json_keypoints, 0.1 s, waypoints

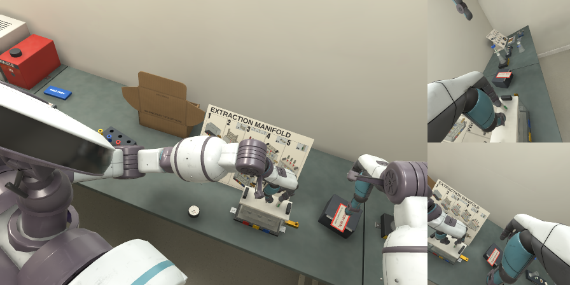R 636 -404 417, 0 0 -100, 95 31 0, 59, tips 22 3 153, 21 113 155, 9 54 93. L 633 -240 197, 5 -4 -100, -75 66 -6, 7, tips 22 -39 153, 23 -78 155, 9 -54 93. Camera 39 -313 1063, 56 33 -76, 61 -78 11
{"right": {"points": [636.0, -403.2, 536.6, 597.9, -415.9, 416.7, 673.5, -391.4, 416.4], "thumb": [21.6, 3.5, 153.3], "index": [21.3, 112.7, 154.7], "middle": [8.6, 54.0, 92.6]}, "left": {"points": [628.0, -235.7, 317.0, 623.5, -231.0, 196.5, 643.4, -248.7, 198.0], "thumb": [21.9, -39.0, 152.6], "index": [23.4, -78.0, 154.7], "middle": [8.6, -54.3, 92.8]}}

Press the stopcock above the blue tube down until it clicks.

{"right": {"points": [636.9, -403.0, 536.7, 597.8, -415.6, 417.0, 674.1, -391.0, 416.4], "thumb": [21.7, 2.3, 153.2], "index": [21.2, 112.6, 154.7], "middle": [8.6, 54.4, 92.4]}, "left": {"points": [628.6, -235.2, 309.4, 623.6, -230.1, 188.8, 643.7, -247.9, 190.3], "thumb": [22.1, -39.5, 152.6], "index": [25.1, -76.5, 154.7]}}
